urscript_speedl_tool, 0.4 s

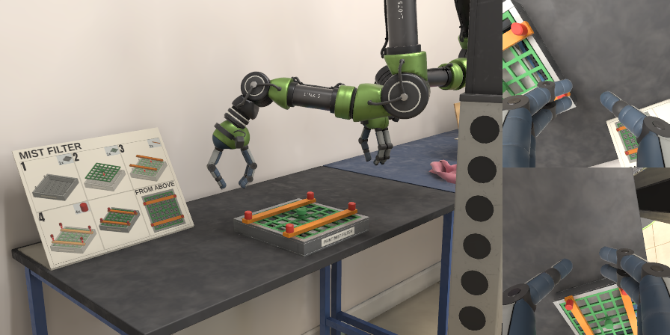R 344 398 1712, 0 100 0, 46 0 -89, 32, tips 0 -25 145, 12 24 147, -12 24 146. L -55 389 1447, 0 100 1, -98 0 -21, 33, tips 0 25 145, 12 -24 146, -12 -24 147. Base. Camera 559, -1 24 97, 100 3 0

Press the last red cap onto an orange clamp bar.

speedl(in_tool([0.000, 0.000, 0.000, 0.00, 0.00, 0.00]), a=5) # right
rq_move(191) # right
set_thumb([0.000, 0.000, 0.000]) # right
set_index([0.000, 0.000, 0.000]) # right
set_middle([0.000, 0.000, 0.000]) # right
speedl(in_tool([0.019, 0.014, -0.023, 0.00, 0.00, 0.00]), a=5) # left
rq_move(190) # left
set_thumb([0.000, 0.000, 0.000]) # left
set_index([0.000, 0.000, 0.000]) # left
set_middle([0.000, 0.000, 0.000]) # left
set_base([0.000, 0.000, 0.000])
